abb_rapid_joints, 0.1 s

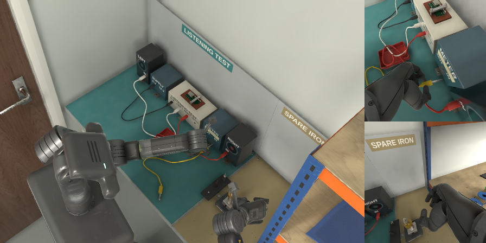R joints 47 46 -61 120 19 -70 112, 497 -117 1003, 32 56 -77, 87 -50 0, 11, tips 17 29 106, 18 65 108, 6 44 75, -10 40 66, -22 39 59. L joints 30 11 -29 81 2 -97 136, 536 186 831, 43 -31 -85, 18 -89 42, 2, tips 18 -34 106, 19 -57 108, 7 -45 62, -10 -43 56, -22 -42 51. Torso joints 377. Base. Camera -63 -465 2311, 34 46 -82, 85 -53 5
T_ROB_R: MoveAbsJ [46.5,45.7,-60.7,120.4,19.4,-69.6,112.5], vmax, fine, tool0;
T_ROB_R: g_MoveTo 10.7;
T_ROB_R: Set_thumb [17.2,28.8,106.1];
T_ROB_R: Set_index [17.7,65.3,108.1];
T_ROB_R: Set_middle [6.0,43.8,74.6];
T_ROB_R: Set_ring [-9.9,40.2,66.0];
T_ROB_R: Set_little [-21.7,39.4,59.3];
T_ROB_L: MoveAbsJ [30.0,11.3,-28.9,81.5,2.4,-97.4,135.5], vmax, fine, tool0;
T_ROB_L: g_MoveTo 1.8;
T_ROB_L: Set_thumb [17.7,-34.1,106.2];
T_ROB_L: Set_index [19.2,-56.9,107.7];
T_ROB_L: Set_middle [6.6,-44.9,62.1];
T_ROB_L: Set_ring [-10.2,-43.2,55.9];
T_ROB_L: Set_little [-22.2,-41.9,50.8];
Set_torso [377.0];
Set_base [0.0,0.0,0.0];

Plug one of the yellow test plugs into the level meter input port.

T_ROB_R: g_MoveTo 10.9;
T_ROB_R: Set_thumb [17.2,28.6,106.2];
T_ROB_R: Set_index [16.9,65.4,107.3];
T_ROB_R: Set_middle [5.7,43.9,74.4];
T_ROB_R: Set_ring [-10.2,40.2,66.6];
T_ROB_R: Set_little [-21.5,39.5,59.3];
T_ROB_L: MoveAbsJ [31.4,10.0,-28.1,79.1,1.8,-98.4,137.2], vmax, fine, tool0;
T_ROB_L: g_MoveTo 0.0;
T_ROB_L: Set_thumb [18.4,-43.7,101.0];
T_ROB_L: Set_index [20.7,-46.3,102.2];
T_ROB_L: Set_middle [6.7,-45.5,61.3];
T_ROB_L: Set_ring [-10.5,-43.0,55.0];
T_ROB_L: Set_little [-21.9,-42.4,50.2];
Set_base [-0.1,0.0,0.0];
